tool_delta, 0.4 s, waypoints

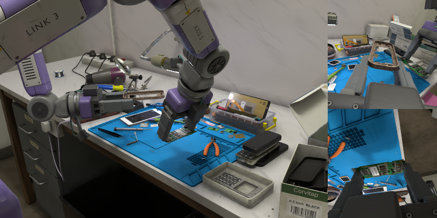R 12 362 766, -27 88 38, -82 -1 -57, 72. L -109 326 877, 100 0 4, 4 0 -100, 47. Camera 463, -2 37 93, 100 5 0

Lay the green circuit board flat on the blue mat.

R528490558494500488498 L500500500500500500490
